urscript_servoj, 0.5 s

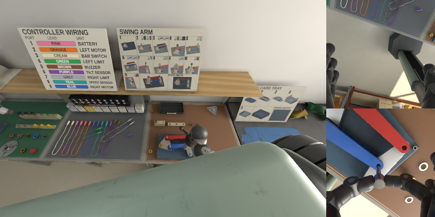R joints -29 18 -20 131 36 -93 45, 292 -224 897, 11 -2 -99, 58 -81 8, 10, tips 0 -17 128, 23 78 145, 0 11 130, -23 78 145. L joints 9 139 6 117 -77 50 -148, 360 429 1380, 0 0 -100, 0 -100 0, 126, tips 0 76 145, 23 -74 147, 0 -74 147, -23 -74 147. Torso joints 901. Base. Head -13 56. Camera 120 -14 1616, 55 -13 -83, -22 -97 0
servoj([-0.4976, 0.3164, -0.3481, 2.2800, 0.6273, -1.6234, 0.7863]) # right
rq_move(235) # right
set_thumb([0.000, -0.017, 0.128]) # right
set_index([0.023, 0.078, 0.145]) # right
set_middle([0.000, 0.011, 0.130]) # right
set_ring([-0.023, 0.078, 0.145]) # right
servoj([0.1542, 2.4253, 0.0979, 2.0434, -1.3435, 0.8681, -2.5891]) # left
rq_move(0) # left
set_thumb([0.000, 0.076, 0.145]) # left
set_index([0.023, -0.074, 0.147]) # left
set_middle([0.000, -0.074, 0.147]) # left
set_ring([-0.023, -0.074, 0.147]) # left
set_torso([0.901])
set_base([0.000, 0.000, 0.0000])
set_head([-0.2266, 0.9761])

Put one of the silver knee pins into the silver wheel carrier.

servoj([-0.4923, 0.2948, -0.3368, 2.2528, 0.6272, -1.6196, 0.7642]) # right
rq_move(255) # right
set_thumb([0.000, -0.008, 0.124]) # right
set_middle([0.000, -0.001, 0.122]) # right
set_base([0.000, 0.000, -0.0001])
set_head([-0.2249, 0.9761])
